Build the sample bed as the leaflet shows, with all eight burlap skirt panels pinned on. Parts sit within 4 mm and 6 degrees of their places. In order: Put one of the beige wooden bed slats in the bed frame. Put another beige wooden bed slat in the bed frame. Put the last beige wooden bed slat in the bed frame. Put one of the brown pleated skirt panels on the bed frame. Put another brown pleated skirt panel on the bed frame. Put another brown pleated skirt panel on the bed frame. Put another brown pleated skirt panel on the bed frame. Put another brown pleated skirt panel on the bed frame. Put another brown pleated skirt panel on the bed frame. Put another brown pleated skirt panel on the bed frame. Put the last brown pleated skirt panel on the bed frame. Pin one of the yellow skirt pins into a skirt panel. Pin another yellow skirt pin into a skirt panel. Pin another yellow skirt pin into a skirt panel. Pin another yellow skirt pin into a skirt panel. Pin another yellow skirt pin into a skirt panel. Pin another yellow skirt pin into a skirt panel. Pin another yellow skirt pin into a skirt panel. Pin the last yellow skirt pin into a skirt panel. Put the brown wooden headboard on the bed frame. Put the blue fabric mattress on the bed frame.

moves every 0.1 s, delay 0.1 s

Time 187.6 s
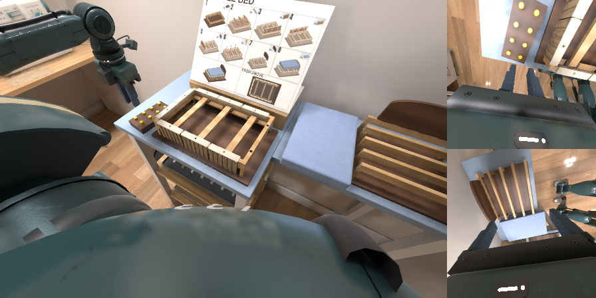C551 R623531310500600500448500414110e605488238 L428587367500600500584500446024e386533304 E531552

L498537501
L499533500
L500524500
L500512500
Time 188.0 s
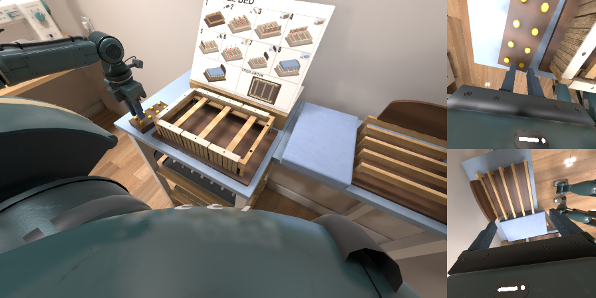C552 R623531310500600500448500414110e605488238 L427601367500600500584500446024e386534305 E531552

L500504500
hold
hold
L500505500
L499511500
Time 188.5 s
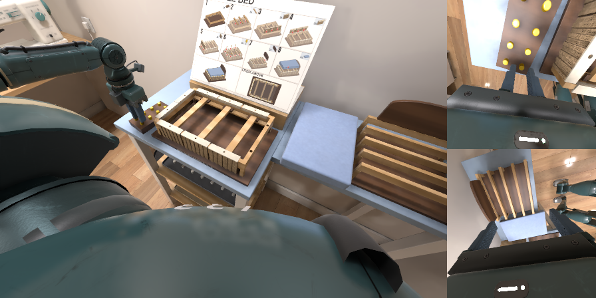C551 R623531310500600500448500414110e605488238 L427603367500600500584500446024e387534305 E531552

L499514500
L500512500
L501508500
hold
